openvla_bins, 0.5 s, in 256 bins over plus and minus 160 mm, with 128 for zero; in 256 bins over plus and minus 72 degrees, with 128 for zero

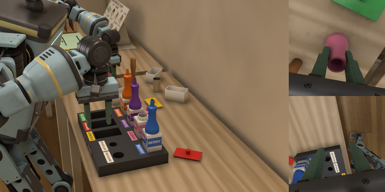R -129 71 1100, 1 90 43, -95 15 -29, 45. L -162 -98 1990, 1 90 44, -42 -40 81, 28. Base. Camera 829, -1 -90 -43

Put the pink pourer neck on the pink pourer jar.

128 128 128 128 128 128 105 132 102 104 128 127 128 51 128 128 128
